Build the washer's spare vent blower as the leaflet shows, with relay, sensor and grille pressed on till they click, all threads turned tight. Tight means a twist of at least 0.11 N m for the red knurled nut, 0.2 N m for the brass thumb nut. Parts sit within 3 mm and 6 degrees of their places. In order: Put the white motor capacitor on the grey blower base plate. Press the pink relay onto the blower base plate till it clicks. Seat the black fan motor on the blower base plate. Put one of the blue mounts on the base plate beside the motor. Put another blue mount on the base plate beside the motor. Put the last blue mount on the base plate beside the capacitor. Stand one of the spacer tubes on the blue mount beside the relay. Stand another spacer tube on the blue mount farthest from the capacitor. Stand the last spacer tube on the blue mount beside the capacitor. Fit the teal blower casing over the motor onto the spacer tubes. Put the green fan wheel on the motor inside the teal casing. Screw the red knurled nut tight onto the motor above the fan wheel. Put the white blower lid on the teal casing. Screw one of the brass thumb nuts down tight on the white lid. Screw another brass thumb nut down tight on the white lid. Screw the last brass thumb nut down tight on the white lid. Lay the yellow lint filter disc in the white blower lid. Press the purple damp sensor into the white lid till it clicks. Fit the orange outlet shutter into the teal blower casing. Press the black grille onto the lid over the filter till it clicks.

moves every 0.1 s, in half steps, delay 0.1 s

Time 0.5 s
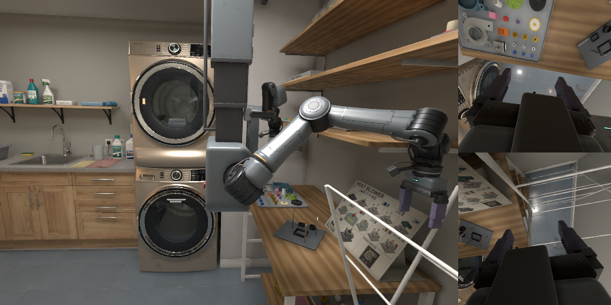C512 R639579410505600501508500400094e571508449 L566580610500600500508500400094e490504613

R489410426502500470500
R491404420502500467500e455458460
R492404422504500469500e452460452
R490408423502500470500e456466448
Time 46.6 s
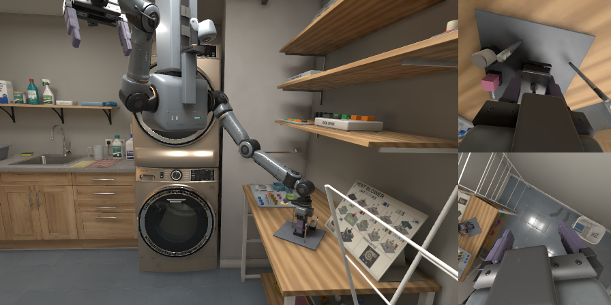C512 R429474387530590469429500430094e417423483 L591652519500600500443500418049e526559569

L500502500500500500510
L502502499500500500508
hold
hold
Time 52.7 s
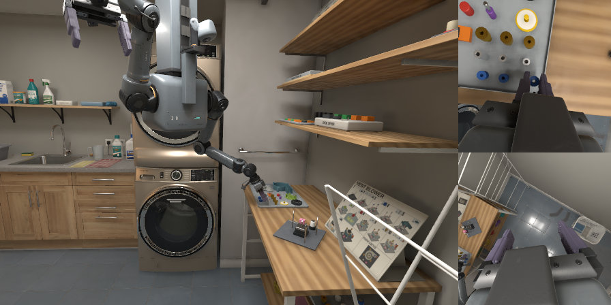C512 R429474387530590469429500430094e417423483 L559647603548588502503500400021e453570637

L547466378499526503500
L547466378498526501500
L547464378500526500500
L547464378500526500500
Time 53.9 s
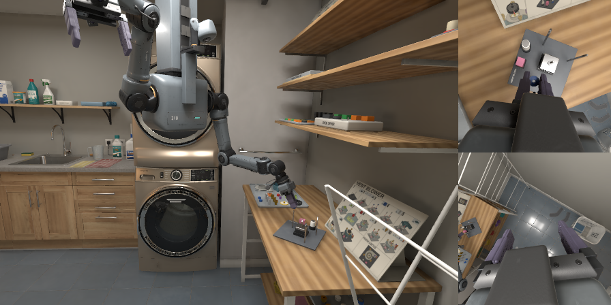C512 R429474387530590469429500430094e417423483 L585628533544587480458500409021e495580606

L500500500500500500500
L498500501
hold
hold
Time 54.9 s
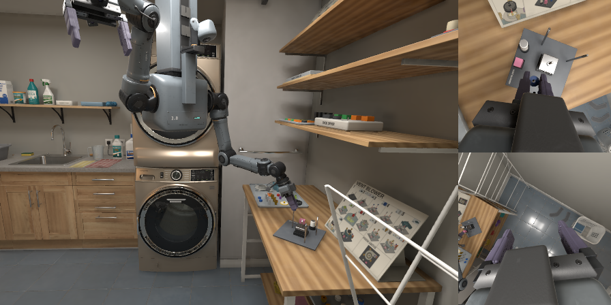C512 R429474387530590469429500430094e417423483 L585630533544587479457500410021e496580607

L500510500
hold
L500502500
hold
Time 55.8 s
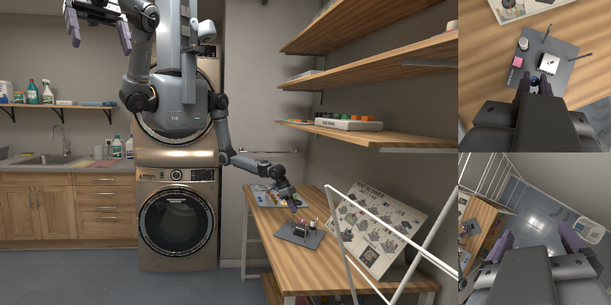C512 R429474387530590469429500430094e417423483 L585634533544587479457500410021e496580607

L500560500
L500564500
L500562500
L500554500
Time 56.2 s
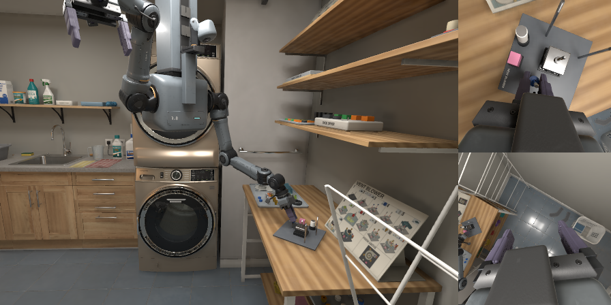C512 R429474387530590469429500430094e417423483 L585648533544587480457500410021e497580605

L500542500
L500522500
hold
hold
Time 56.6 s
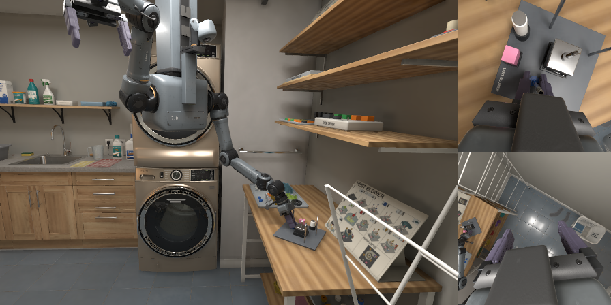C512 R429474387530590469429500430094e417423483 L585655533544587479457500410021e498580603

L500500500500500500513
hold
hold
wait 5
L500488500
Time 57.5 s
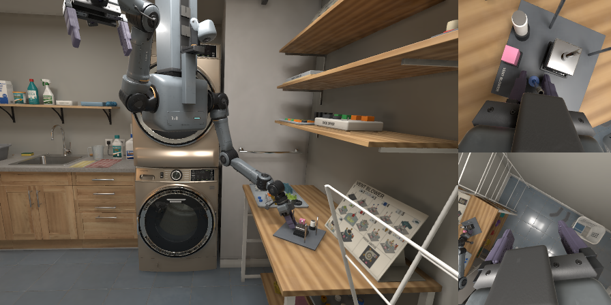C512 R429474387530590469429500430094e417423483 L585655533544587479457500410034e498580603

L500468500
L500436500
L500404500
L495402515
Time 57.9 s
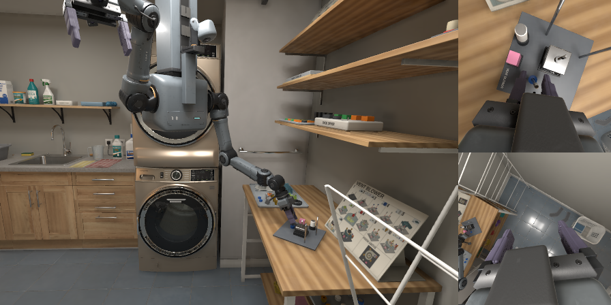C512 R429474387530590469429500430094e417423483 L585644533544587479457500410034e497580605

L488424537
L476460569
L465496600
L458518621500502500500
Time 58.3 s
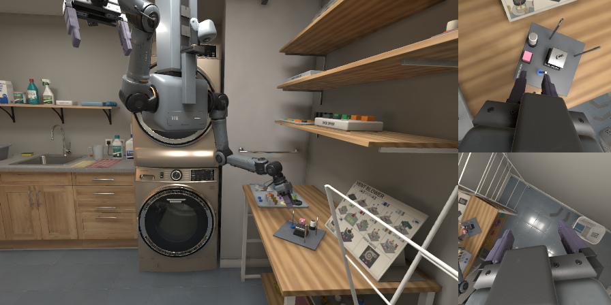C512 R429473387530590469429500430094e417423483 L582630544544587479457500410034e490581612

L456524627e409492548
L457522624e416486540
L457522624e423484536
L455522625e432480535
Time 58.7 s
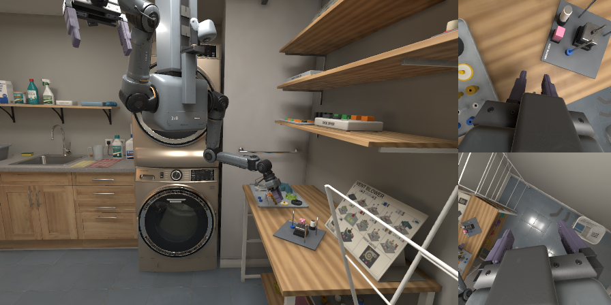C512 R429473387530590469429500430094e417423483 L572635571544587479457500410034e471579622

L458522626
L458522626
L455522625501502502500
L458522621
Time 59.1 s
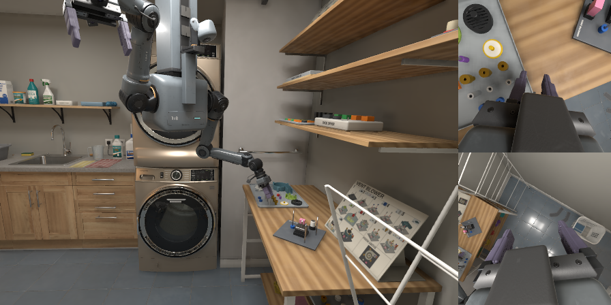C512 R429474387530590469429500430094e417423483 L561640602544587479456500410034e455572633

L462520613
L470522589
L481526555
L492522524
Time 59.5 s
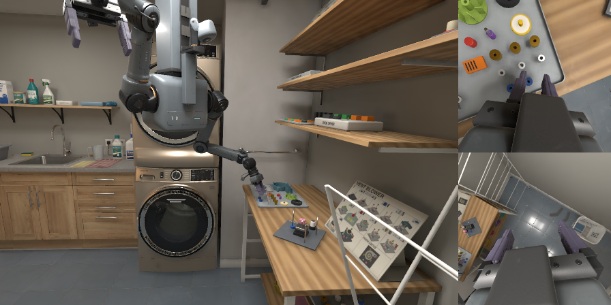C512 R429474387530590469429500430094e417423483 L555645622543588479456500410034e450567641

L497512509
hold
hold
hold
hold
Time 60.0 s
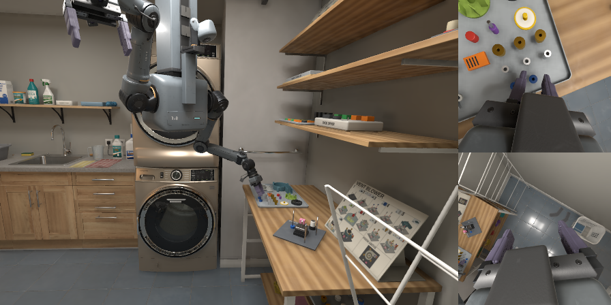C512 R429474387530590469429500430094e417423483 L555647623543588479456500410034e450567641

L502510499
L502522499
L500534500
L500538500
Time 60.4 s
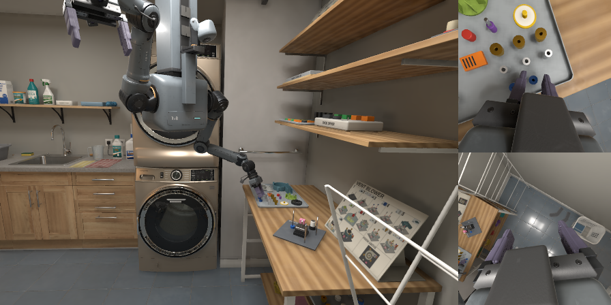C512 R429474387530590469429500430094e417423483 L555650623543588479456500410034e451568641

L500532500
L500522500
L500512500
hold
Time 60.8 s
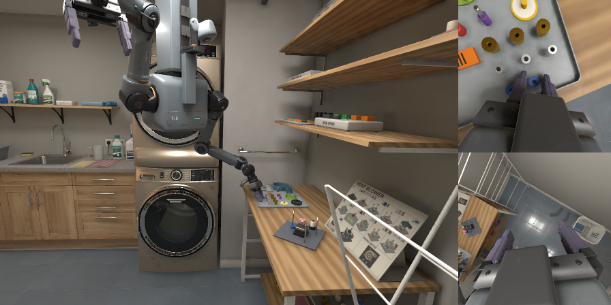C512 R429474387530590469429500430094e417423483 L555656623543588479456500410034e453569639

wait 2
L498500501
hold
L498500501
L498500501
hold
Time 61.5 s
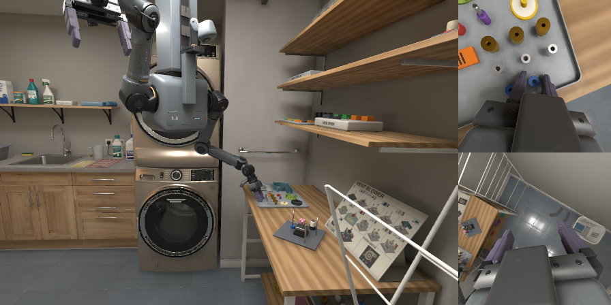C512 R429474387530590469429500430094e417423483 L555657623543588479456500410034e453569639

hold
hold
L500500500497500499466
hold
L500500500500500500500
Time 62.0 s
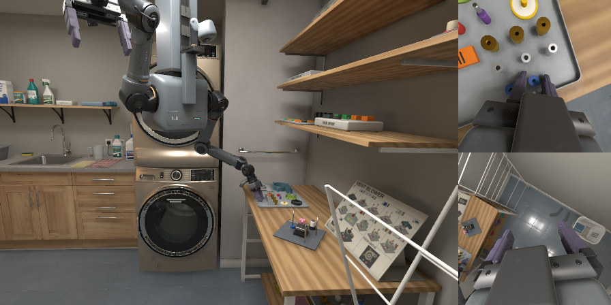C512 R429474387530590469429500430094e417423483 L554657623543587478456499410034e453569639

hold
hold
hold
hold
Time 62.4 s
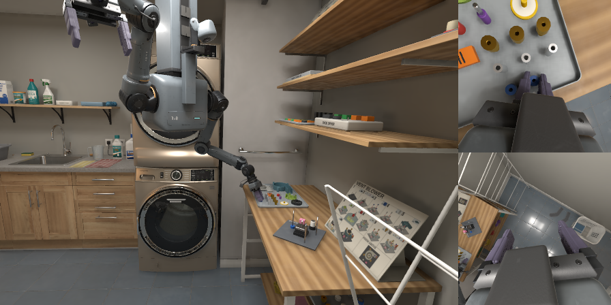C512 R429474387530590469429500430094e417423483 L554657623543587478456500410020e453569639

hold
L500490500
L502470499
L505456482e491500494
L514456452
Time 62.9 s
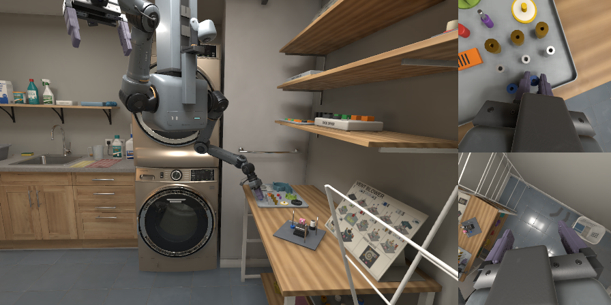C512 R429474387530590469429500430094e417423483 L555652623543587478456500410020e452568640

L524460420
L531468398
L534472384
L536472380
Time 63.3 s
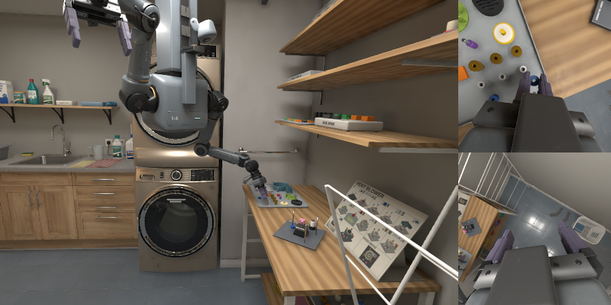C512 R429474387530590469429500430094e417423483 L560644604543587478456500410020e453571634

L536472380
L535472382500498500500
L535472382
L535472382
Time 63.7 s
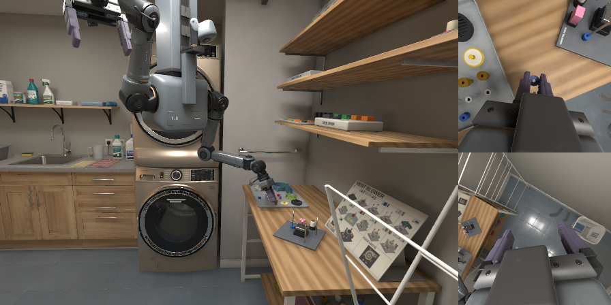C512 R429474387530590469429500430094e417423483 L568638578543588479457500410020e461577624

L536472383
L536472383
L535472382
L535472382
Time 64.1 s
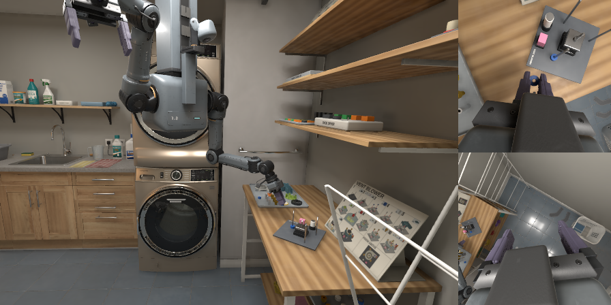C512 R429474387530590469429500430094e417423483 L576631548544588479457500410020e480581615

L533474383
L535472382
L535472382
L535472382
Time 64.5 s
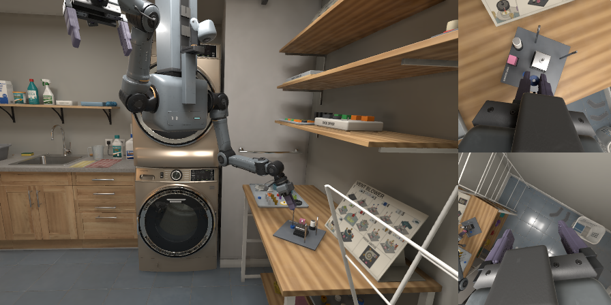C512 R429474387530590469429500430094e417423483 L583626525544587479457500410020e495581605

L532482388
L530498396
L522516424
L510532460
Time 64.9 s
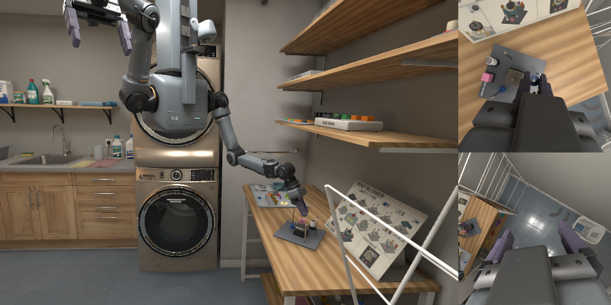C512 R429473387530590469429500430094e417423483 L590624502544588479457500410020e509575586

L501534490
hold
L500502500
L500500500500498500500
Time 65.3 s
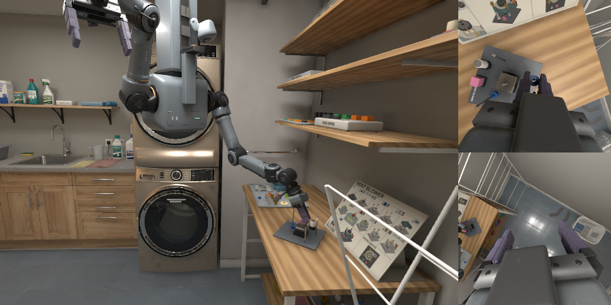C512 R429474387530590469429500430094e417423483 L590629499544587479457500410020e510573581

hold
hold
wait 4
L502500499
hold
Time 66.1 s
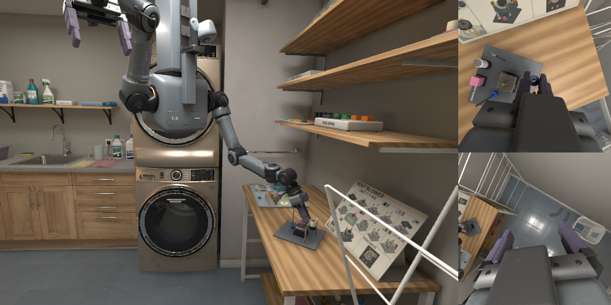C512 R429474387530590469429500430094e417423483 L590629499544587479457500410020e510573581

hold
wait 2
L500504500
L500508500
L502508499
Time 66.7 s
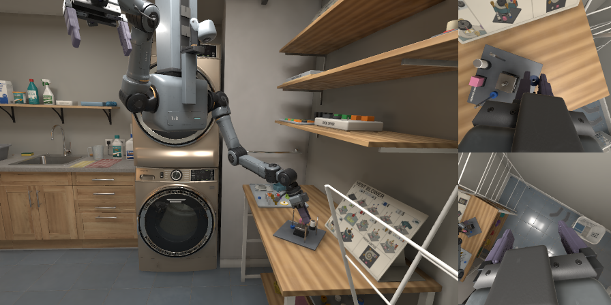C512 R429474387530590469429500430094e417423483 L591630499544587479457500410020e510573581

L502506499
L500506500
L498508501
hold
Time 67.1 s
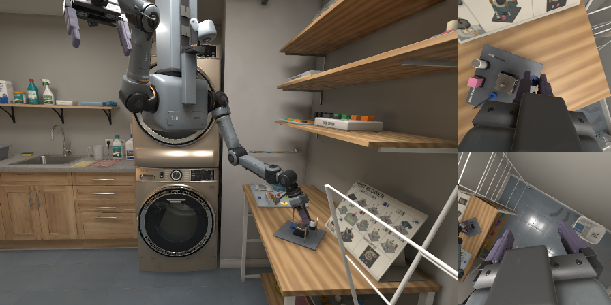C512 R429474387530590469429500430094e417423483 L591631499544587479457500410020e510573580

hold
hold
L500520500
L500540500
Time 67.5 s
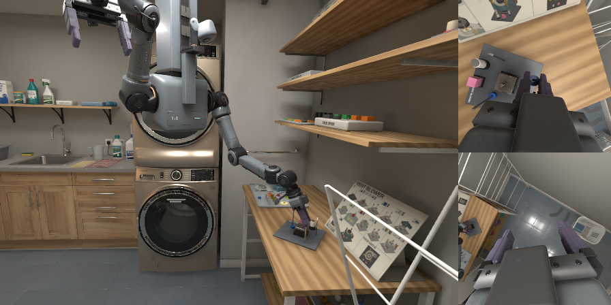C512 R429474387530590469429500430094e417423483 L591632499544587479457500410020e510573580

L500552500
L500560500
L500564500
L500562500
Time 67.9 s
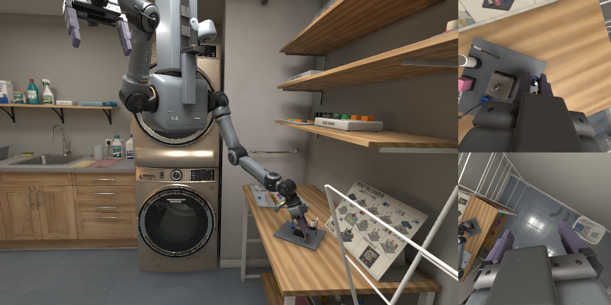C512 R429474387530590469429500430094e417423483 L591644499544588479458500409020e511572578

L500554500
L500542500
L500522500
L500506500
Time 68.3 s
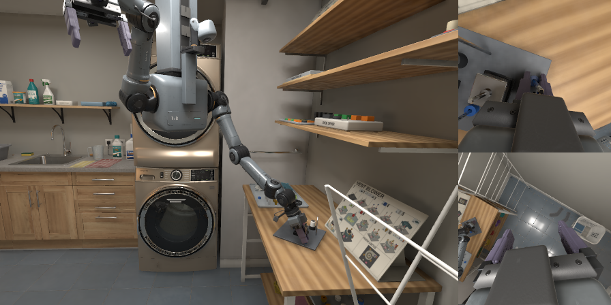C512 R429474387530590469429500430094e417423483 L591655499544587479457500410020e512569573

hold
hold
L498502501501500502514
hold
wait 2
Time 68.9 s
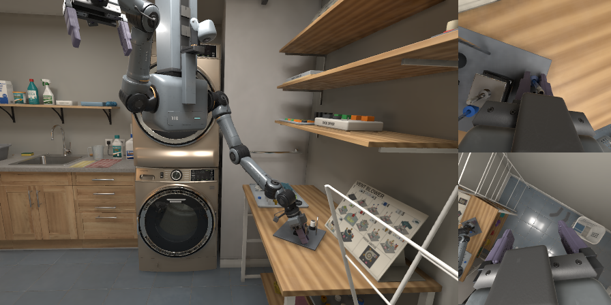C512 R429474387530590469429500430094e417423483 L591655499544588479457500410021e513569572

hold
hold
L503488501
L502466499
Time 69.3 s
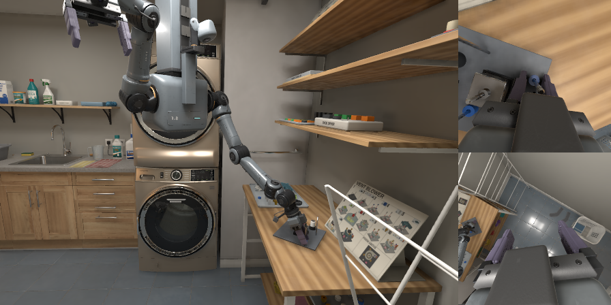C512 R429474387530590469429500430094e417423483 L590655499543588479457500410033e513569572

L502434499
L500402500
L495388518500498500500
L487394547500496500500
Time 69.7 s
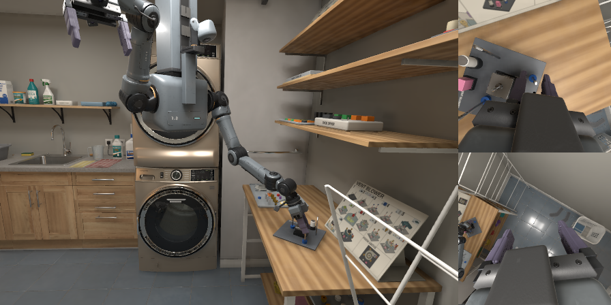C512 R429473387530590469429500430094e417423483 L591638499543588479458500409033e510572578

L477428582500494500500
L470476611500494500500
L465510626501492502500
L464520631501492502500
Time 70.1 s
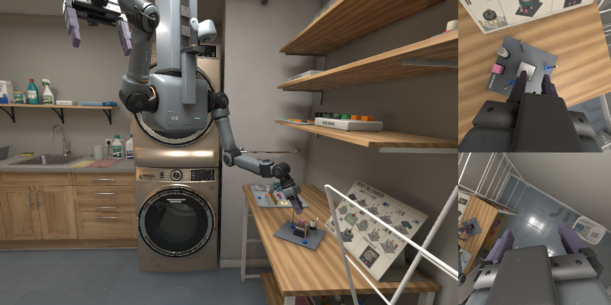C512 R429474387530590469429500430094e417423483 L585626519544588481462499408033e503578594

L465520628500494500500e429510592
L464522631502494499500e423502587
L466522630502492499500
L465522626500492500500
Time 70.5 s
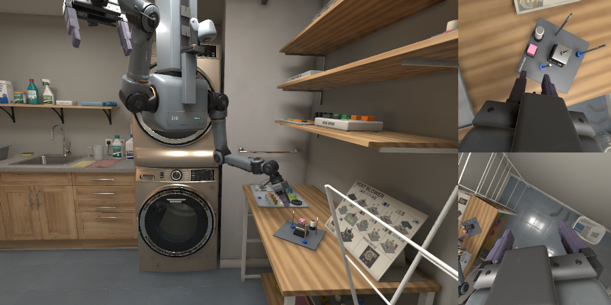C512 R429474387530590469429500430094e417423483 L578630547545588484466500406033e487581614

L465520628500492500500
L466520630500494500500
L466520630500494500500
L466520627500492500500
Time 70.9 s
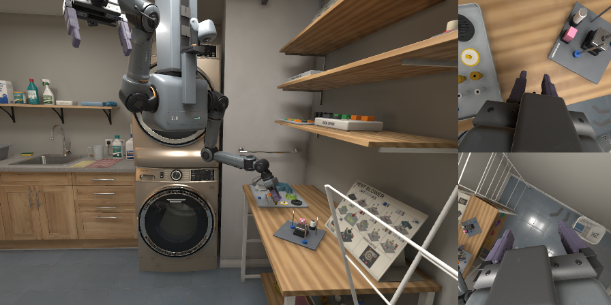C512 R429474387530590469429500430094e417423483 L570635576546588486471500404033e467578623

L465520628502492499500e440478525
L465522628502494499500e452476532
L465520628500494500500e461476532
L465520626500494500500
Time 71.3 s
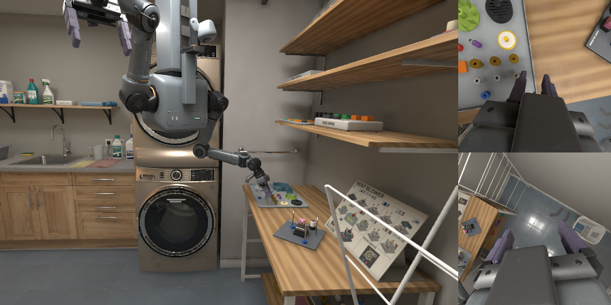C512 R429474387530590469429500430094e417423483 L563639604547588489476500403033e452574628

L466520623500494500500
L468518619
L475520593500498500500
L485524558
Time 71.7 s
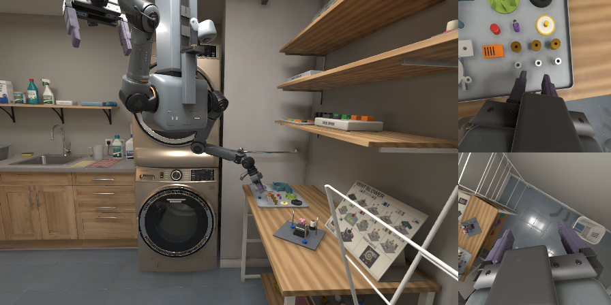C512 R429474387530590469429500430094e417423483 L555643631547588490480500402033e447568636

L494522523
L498512508
hold
hold
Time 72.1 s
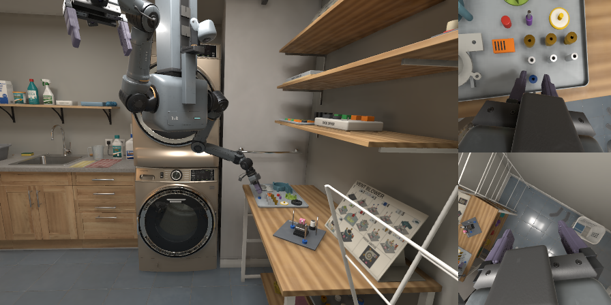C512 R429474387530590469429500430094e417423483 L554647636547588490480500402033e446567639

hold
hold
L502510499500498500500
L502522499
L499534498
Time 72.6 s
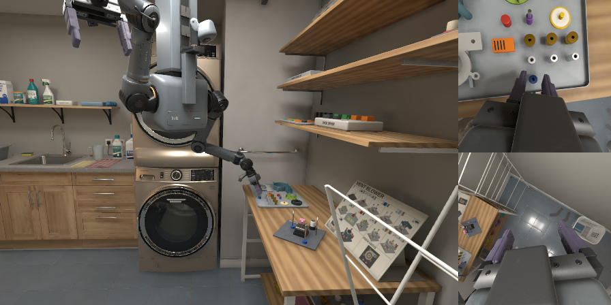C512 R429474387530590469429500430094e417423483 L554648636547588491481500402033e447567638

L498538501
L498532501
L500522500
L500512500
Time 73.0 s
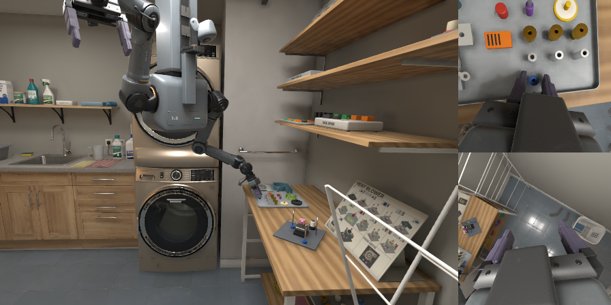C512 R429474387530590469429500430094e417423483 L554656636547588491481500402033e448568637

hold
hold
L500500500500500500466
hold
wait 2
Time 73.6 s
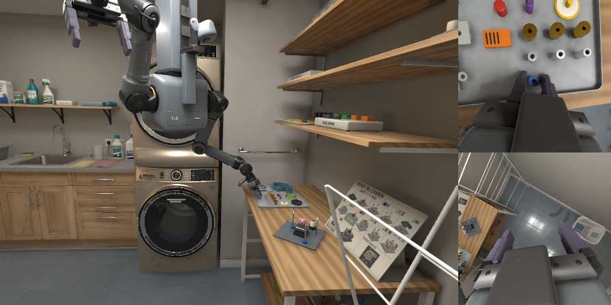C512 R429474387530590469429500430094e417423483 L554657636547588491481500402033e449569637

hold
hold
L500496500
L501476497
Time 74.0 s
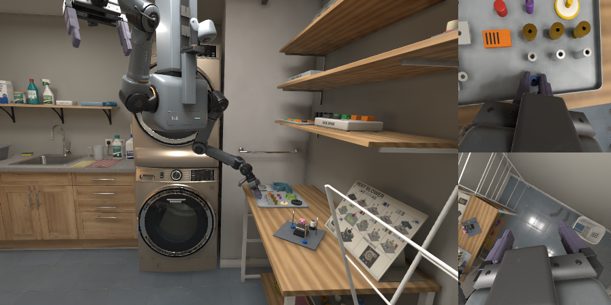C512 R429474387530590469429500430094e417423483 L554657636547588491481500402020e449569637

L505458489
L520456461
L537460428
L550468398
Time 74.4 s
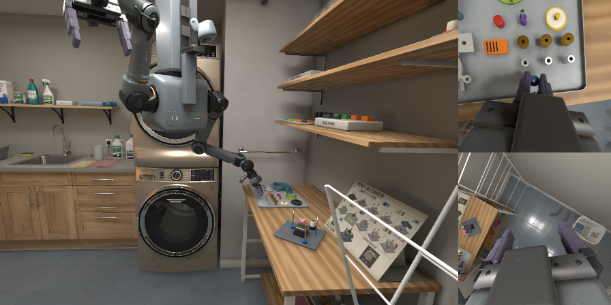C512 R429474387530590469429500430094e417423483 L557648630547588491481500402020e448568637

L557474386500502500500
L560476380
L558478381500502500500
L559478378500504500500
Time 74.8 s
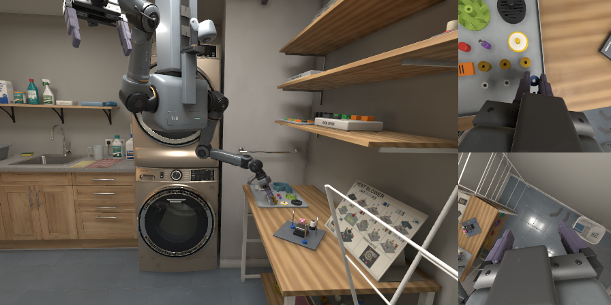C512 R429474387530590469429500430094e417423483 L570642601547588490479500402020e459576627

L559476378
L560476380500502500500
L558476381500502500500
L559476378500502500500
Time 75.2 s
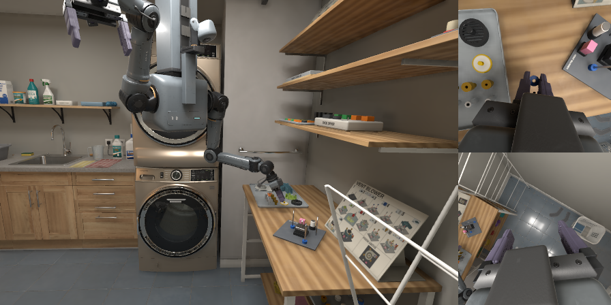C512 R429474387530590469429500430094e417423483 L582638578547588489478500403020e471579622

L557476379500504500500
L560476380
L558476381
L559476378499502498500
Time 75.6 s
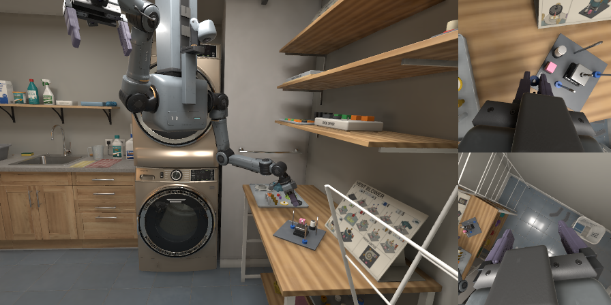C512 R429474387530590469429500430094e417423483 L595632551547588489476500403020e492581611

L558478381499504498500
L556478384
L549480396
L534496425
